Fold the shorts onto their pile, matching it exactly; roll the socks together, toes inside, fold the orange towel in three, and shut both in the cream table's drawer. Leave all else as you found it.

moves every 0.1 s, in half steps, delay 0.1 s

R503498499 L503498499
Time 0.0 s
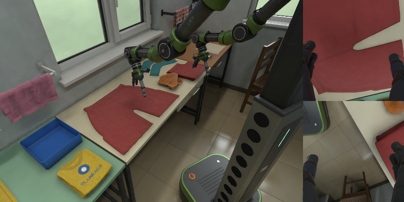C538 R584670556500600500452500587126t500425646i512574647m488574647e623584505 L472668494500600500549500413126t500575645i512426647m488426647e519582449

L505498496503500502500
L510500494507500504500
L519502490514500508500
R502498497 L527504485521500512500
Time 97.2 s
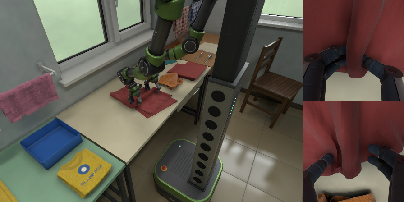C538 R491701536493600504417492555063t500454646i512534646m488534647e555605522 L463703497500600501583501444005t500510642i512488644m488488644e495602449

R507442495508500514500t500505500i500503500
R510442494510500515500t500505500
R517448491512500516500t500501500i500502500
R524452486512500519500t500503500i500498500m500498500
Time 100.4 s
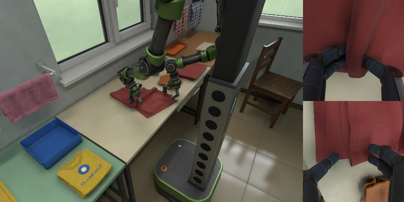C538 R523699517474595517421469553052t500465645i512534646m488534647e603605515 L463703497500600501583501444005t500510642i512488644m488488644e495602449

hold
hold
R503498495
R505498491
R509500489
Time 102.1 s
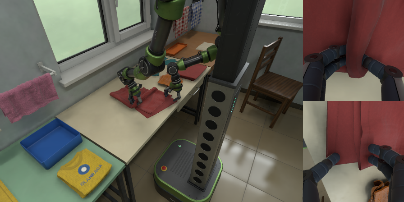C538 R526701513474595517421469553050t500467645i512534646m488534647e603605516 L463703497499600501583501444005t500510642i512488644m488488644e495602449

Rt500497501
Rt500497502
R500504500502500501500t500496502
R498504503
R499506506
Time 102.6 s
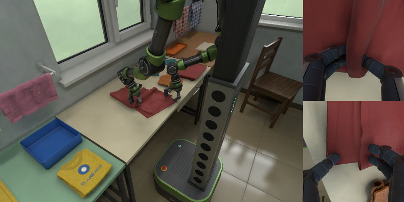C538 R526701513475595516421470553050t500467645i512534646m488534647e603605516 L463703497499600501583501444005t500510642i512488644m488488644e495602449

R497506512t500496501
R498506515t500496501
R498506520
R497506521
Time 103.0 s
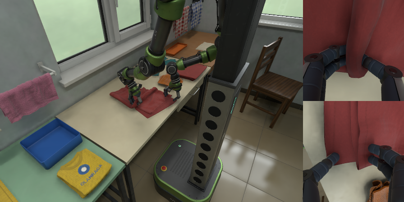C538 R525701515475595516421470553052t500465646i512534646m488534647e602605515 L463703497499600501583501444005t500510642i512488644m488488644e495602449

R496506523
R495506525t500496500
R495508525
R495508525t500497500
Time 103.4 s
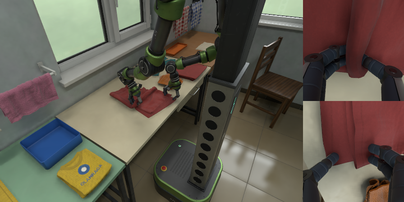C538 R524701518475595516421470553053t500464646i512534646m488534647e601605514 L463703497499600501583501444005t500510642i512488644m488488644e495602449

R496506523
R496506523t500499501
R494506522
R493506524
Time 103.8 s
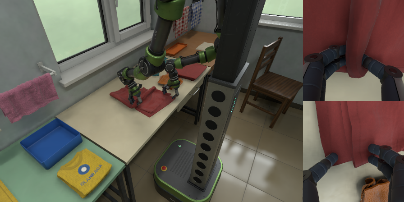C538 R523701522475595516421470553054t500463645i512534646m488534647e600606512 L463703497499600501583501444005t500510642i512488644m488488644e495602449

R493506524t500499501
R492506523
R492506523t500499500
R492506523
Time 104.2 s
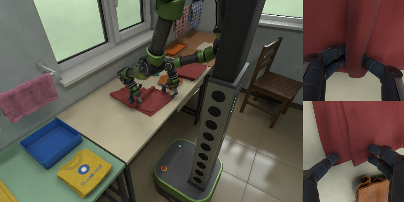C538 R522701526475596516421470553053t500464646i512534646m488534647e598606511 L463703497499600501583501444005t500510642i512488644m488488644e495602449

R492506523t500500501
R493506521t500500501
R491506520
R492506518
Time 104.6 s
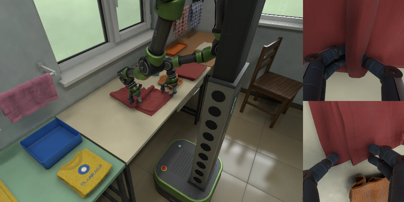C538 R520701530475595516421470553052t500465646i512534646m488534647e596606511 L463703497500600501583501444005t500510642i512488644m488488644e495602449

R494506515
R496506511
hold
hold
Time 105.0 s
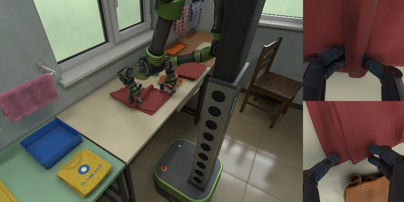C538 R519701532475595516421470553052t500465646i512534646m488534647e593607511 L463703497500600501583501444005t500510642i512488644m488488644e495602449

R501506503
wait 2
R499508502498500496500t500498500
R498510503493500489500
R497512505490500485500
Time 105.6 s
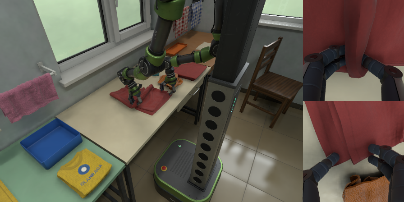C538 R518701533476596516421471553051t500466646i512534646m488534647e593607511 L463703497500600501583501444005t500510642i512488644m488488644e495602449

R495512504489500482500 L502504497
R498512503489498482500
R499512502489498482500t500498501
R499512502488500484500
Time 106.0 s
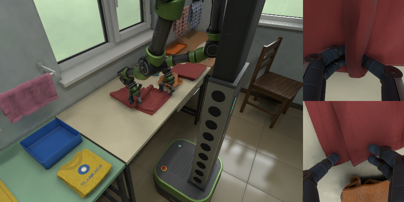C538 R518703533487599509418484555052t500465645i512534646m488534647e585608513 L463703497500600501583501444005t500510642i512488644m488488644e495602449

R499510502490500485500
R502508501494500490500t500497501
hold
hold
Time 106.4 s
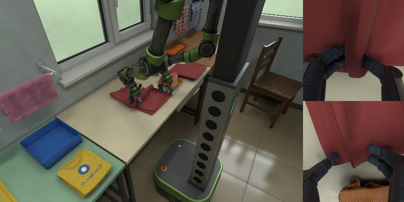C538 R517704533496600502417495555052t500465645i512534646m488533647e577608515 L463703497500600501583501444005t500510642i512488644m488488644e495602449

Rt500498501
Rm500501500
hold
Rt500499500m500499500
R504506498500496500500t500505499i500497500m500496499
R505506496500490500500t500510498i500493500m500492499
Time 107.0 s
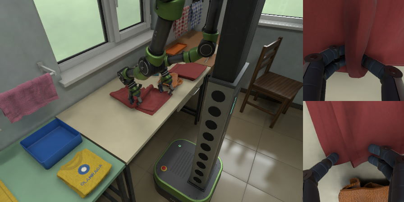C538 R517703533496600502417496555052t500465646i512534646m488534647e577608515 L463703497500600501583501444005t500510642i512488644m488488644e495602449

R506506494500486500500t500517496i500488498m500487497
R507506492500486500500t500523493i500481496m500482496
R508506491500486500500t500519494i500482496m500484496
R507504492502486501500t500510498i500488499m500490499
